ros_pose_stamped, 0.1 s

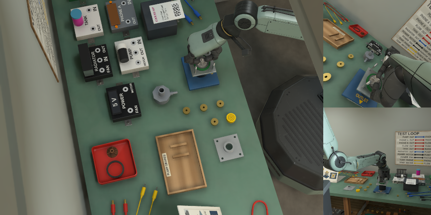R 527 -356 84, 0 -1 -100, 93 -37 0, 7, tips 23 36 130, 24 71 131, 8 53 79, -14 51 70. Base. Camera 1047 186 1591, -20 -29 -94, -84 54 1
pose: {position: {x: 0.5273, y: -0.3559, z: 0.0840}, orientation: {x: 0.828, y: 0.560, z: -0.002, w: 0.002}}
gripper: {position: 0.0073}
thumb: {thumb_x: 0.0227, thumb_y: 0.0358, thumb_z: 0.1296}
index: {index_x: 0.0241, index_y: 0.0709, index_z: 0.1315}
middle: {middle_x: 0.0079, middle_y: 0.0534, middle_z: 0.0790}
ring: {ring_x: -0.0137, ring_y: 0.0505, ring_z: 0.0704}
base: {forward: 0.0000, left: 0.0000, turn_left: 0.000}

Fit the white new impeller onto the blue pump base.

pose: {position: {x: 0.5273, y: -0.3558, z: 0.0813}, orientation: {x: 0.829, y: 0.559, z: -0.001, w: 0.001}}
gripper: {position: 0.0000}
thumb: {thumb_x: 0.0226, thumb_y: 0.0433, thumb_z: 0.1266}
index: {index_x: 0.0252, index_y: 0.0645, index_z: 0.1288}
middle: {middle_x: 0.0079, middle_y: 0.0543, middle_z: 0.0766}
ring: {ring_x: -0.0137, ring_y: 0.0510, ring_z: 0.0683}
